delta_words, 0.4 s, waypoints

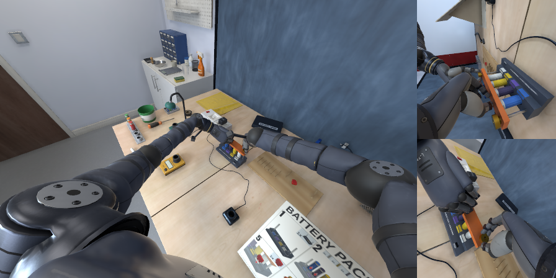R 192 570 482, 0 100 0, 26 0 97, 15, tips 9 32 124, 24 61 125, 8 63 126, -10 42 56, -22 41 51. L 121 577 562, 68 60 42, -53 1 85, 1, tips 15 -35 124, 16 -59 126, 7 -43 74, -9 -40 66, -22 -39 60. Base. Head 29 46. Camera 689, 0 71 70, 100 0 0

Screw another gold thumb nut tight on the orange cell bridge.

R right 1 down 1 away 2 cw 14 close 14t516533485i497485494m497481491r500500500l500501499 L left 3 down 15 tipleft 1 open 1t503501500i501500500m500500500r500500499l500500499 B500500500
